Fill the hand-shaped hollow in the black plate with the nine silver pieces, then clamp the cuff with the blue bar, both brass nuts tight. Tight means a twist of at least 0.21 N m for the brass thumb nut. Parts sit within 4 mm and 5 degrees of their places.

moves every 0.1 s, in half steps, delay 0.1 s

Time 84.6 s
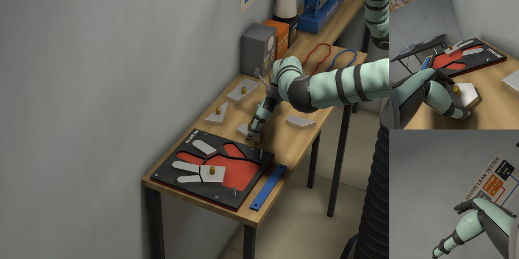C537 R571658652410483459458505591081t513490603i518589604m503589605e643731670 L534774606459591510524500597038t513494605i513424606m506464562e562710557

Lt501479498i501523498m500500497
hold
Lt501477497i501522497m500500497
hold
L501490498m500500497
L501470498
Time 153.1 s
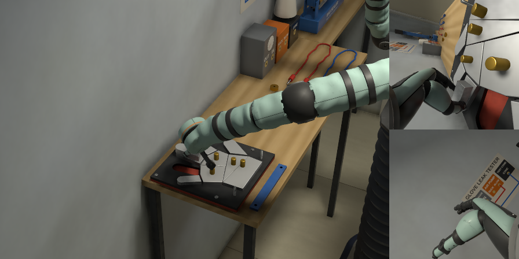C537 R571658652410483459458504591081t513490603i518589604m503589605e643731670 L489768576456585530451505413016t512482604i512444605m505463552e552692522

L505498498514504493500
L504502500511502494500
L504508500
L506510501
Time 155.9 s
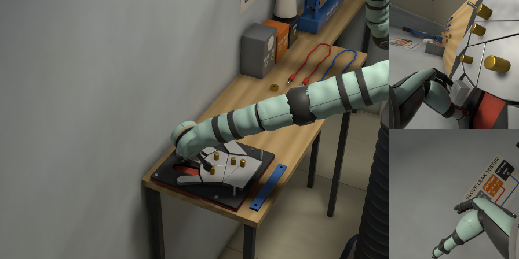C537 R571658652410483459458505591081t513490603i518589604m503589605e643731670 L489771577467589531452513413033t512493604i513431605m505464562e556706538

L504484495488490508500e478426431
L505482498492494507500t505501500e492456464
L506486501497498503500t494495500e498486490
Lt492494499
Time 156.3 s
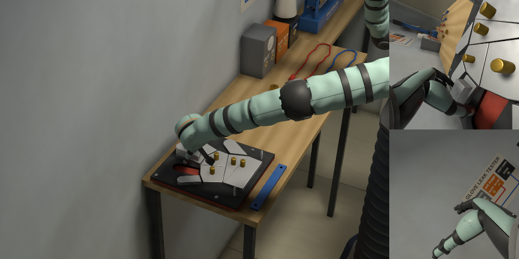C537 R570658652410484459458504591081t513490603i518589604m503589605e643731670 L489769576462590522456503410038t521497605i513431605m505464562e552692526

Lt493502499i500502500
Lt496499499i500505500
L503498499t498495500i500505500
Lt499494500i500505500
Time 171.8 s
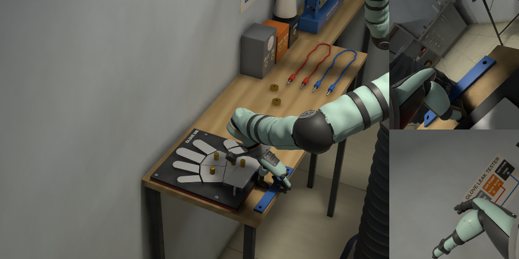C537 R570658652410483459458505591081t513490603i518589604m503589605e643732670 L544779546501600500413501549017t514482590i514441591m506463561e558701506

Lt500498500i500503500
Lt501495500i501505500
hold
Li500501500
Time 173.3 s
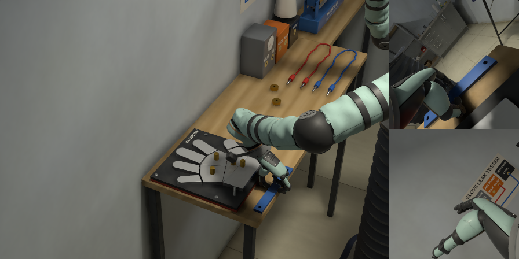C537 R571658652410483459458504591081t513490603i518589604m503589605e643732670 L545779546501600500413501549011t514477590i514444592m506463556e558700506

L502494501
hold
Lt501497499i501505498m500499499
hold
hold
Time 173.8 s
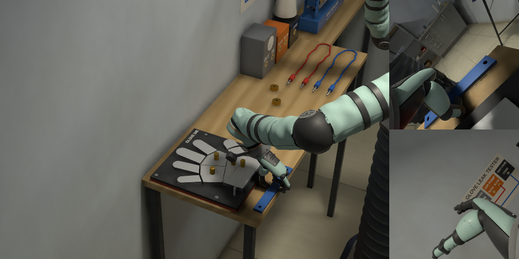C537 R570658652410484459458505591081t513490603i518589604m503589605e643732670 L544779546501600500413501549011t514477590i514445592m506463554e558700506

L502490501
L502486501
L502480501
L503474499
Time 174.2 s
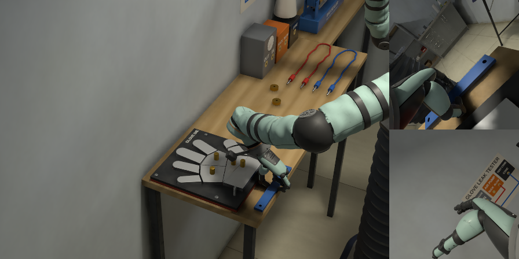C537 R570658652410483459458504591081t513490603i518589604m503589605e643732670 L544778546501600500413501549011t515477590i515445592m506462554e558700506

L504460500
L502450501
L492450507
L481456513500500500500
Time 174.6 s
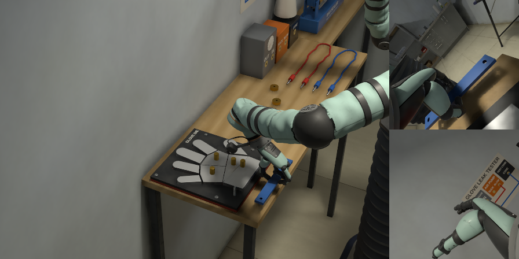C537 R570658652410483459458504591081t513490603i518589604m503589605e643732670 L544770546500600500413500549011t515477590i515445592m506462554e557694504

L467470520
L455488528
L451496531
L452498529
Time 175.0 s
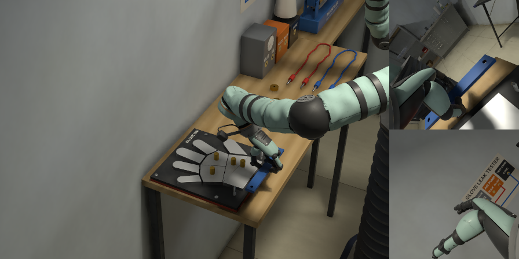C537 R571658652410484460458505591081t513490603i518589604m503589605e643732670 L537765550501600500413501549011t515477590i515445592m506462554e555692510

L463502523
L478506514
L490502507
hold
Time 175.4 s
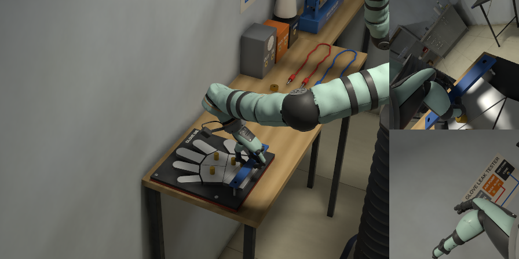C537 R570658652410484459458505591081t513490603i518589604m503589605e643732670 L528766555501600500413501549011t515477590i515445592m506462554e553694519

hold
hold
L506498501499498497500
L506500501501498494500t499496498
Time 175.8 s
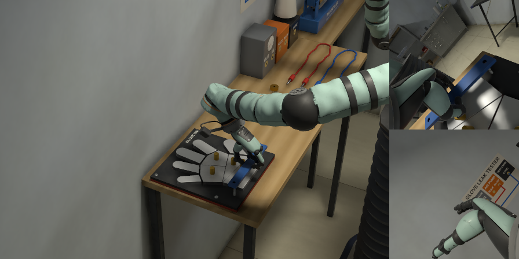C537 R571658652410483459458504591081t513490603i518589604m503589605e643732670 L528766555501600500413501549011t515477590i515445592m506462554e553695519

L505500502
L504500502499500497500
L504500500
L504502500
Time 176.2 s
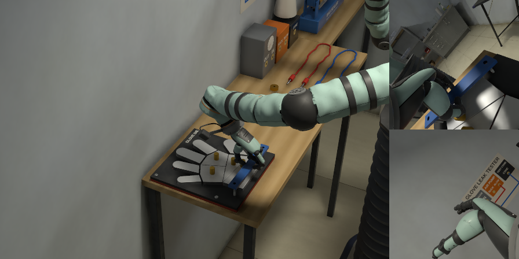C537 R570658652410484459458505591081t513490603i518589604m503589605e643732670 L529767555505600500413504548011t514477590i515445592m506462554e553696521

hold
L503498499
L502498501
L499498502
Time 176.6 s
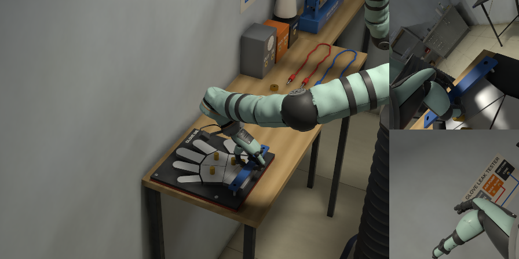C537 R570658652410483459458505591081t513490603i518589604m503589605e643732670 L529768555505600500413504548011t514477590i515445592m506462554e553696521

hold
L504498500
hold
L503496499
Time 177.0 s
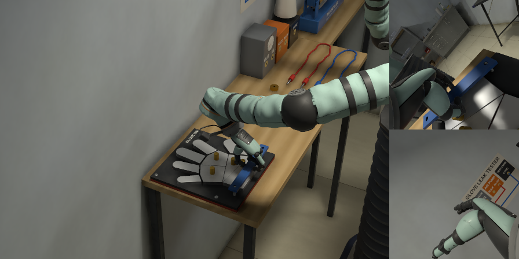C537 R570658652410483459458505591081t513490603i518589604m503589605e643732670 L529768555505600500413504548011t514477590i515445592m506462554e553697521

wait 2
L502490501
L502484501
L504484500
L504486500
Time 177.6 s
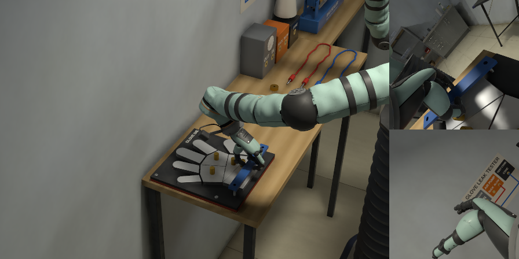C537 R570658652410483459458505591081t513490603i518589604m503589605e643732670 L529767555504600500413504548011t514477590i515445592m506462554e553696521

L502490501
L502494501
hold
hold
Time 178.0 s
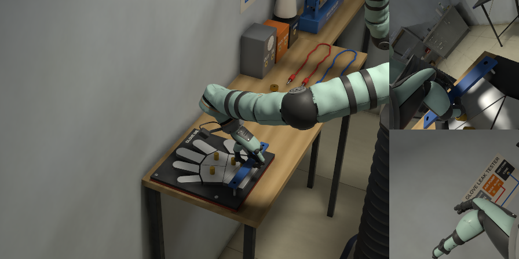C537 R570658652410483459458505591081t513490603i518589604m503589605e643732670 L529766555504600500413504548011t514477590i515445592m506462554e553695521

L504498502497498501500
L504500502495496502500
L502502501
L503502499499498502500
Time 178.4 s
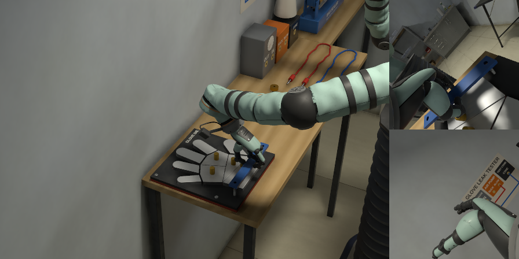C537 R570658652410483459458504591081t513490603i518589604m503589605e643732670 L529766555504600498412504547011t514477590i515445592m506462554e553695521

L503500499
L503500499
L504500500t501497499
hold
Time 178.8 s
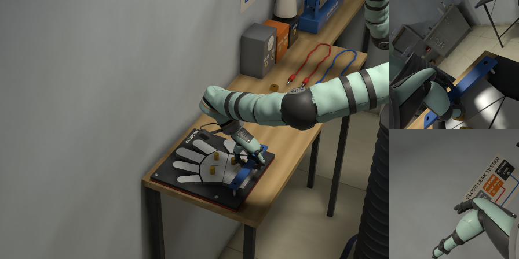C537 R570658652410483459458505591081t513490603i518589604m503589605e643732670 L529767555503600498411504546011t514477590i515445592m506462554e553696521

L502498501
L500498500
hold
L504498502500500500500
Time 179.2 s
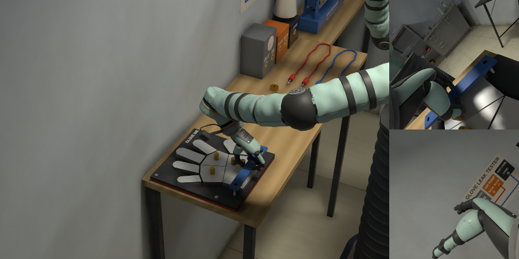C537 R570658652410483459458505591081t513490603i518589604m503589605e643732670 L528768555503600498411504546011t515477590i515445592m506462554e553696522

hold
hold
hold
L503500499
L503506499
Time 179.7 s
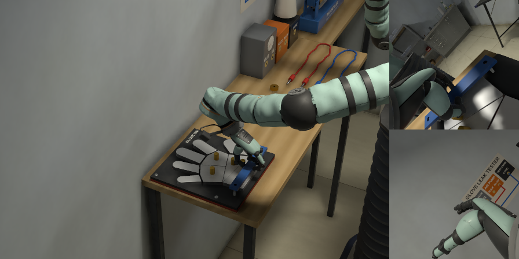C537 R570658652410483459458505591081t513490603i518589604m503589605e643732670 L529768555504600498411504546011t515477590i515445592m506462554e553696522

L502510501
L502510501
L504508500
L504506500
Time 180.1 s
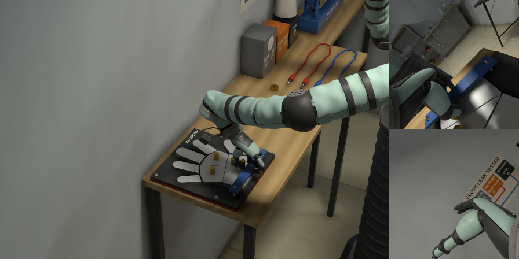C537 R570658652410484459458505591081t513490603i518589604m503589605e643732670 L528771555504600498411504546011t515477590i515445592m506462554e553698523

hold
Lt500497499i501504498
Lt500499500i500501500
Lt500501500i500499500
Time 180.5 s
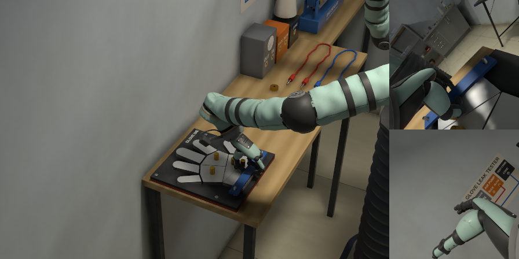C537 R570658652410483459458505591081t513490603i518589604m503589605e643732670 L529772555504600498411504546011t515477591i515445592m506462554e554699523

Lt500502500i500499500
Lt500502500i500498500
Lt500503500i500498500
Lt499504500i499495500m500500501
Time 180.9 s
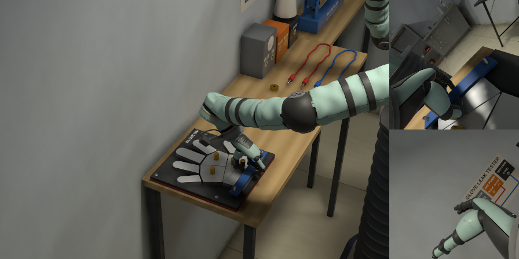C537 R570658652410483459458505591081t513490603i518589604m503589605e643732670 L529772555503600498411504546014t515479591i515443592m506462554e554699523

Lt499503500m500501504
Li499498499m500500505
Lm500500505
Lm500500505
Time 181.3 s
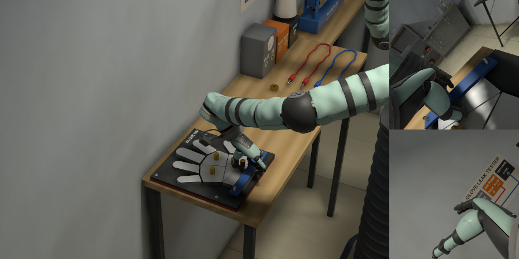C537 R570658652410483459458505591081t513490603i518589604m503589605e643732670 L529772555503600498411504546019t514483591i514439592m506463558e554699523

hold
hold
L503480499
L503464499
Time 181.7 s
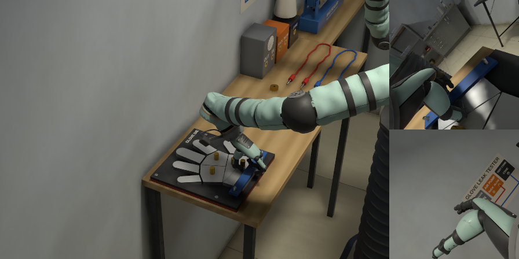C537 R570658652410483459458505591081t513490603i518589604m503589605e643732670 L529772555504600498411504546019t514483591i514439591m506463562e554699523

L502454501
L502450501
L503456499
L503468499
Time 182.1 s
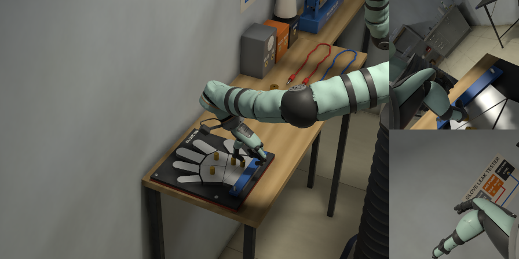C537 R571658652410483459458504591081t513490603i518589604m503589605e643732670 L528762555503600498411504546019t514483591i514439591m506463562e553693520

L504482502
hold
hold
hold
Lt500500501i500499502m500500501
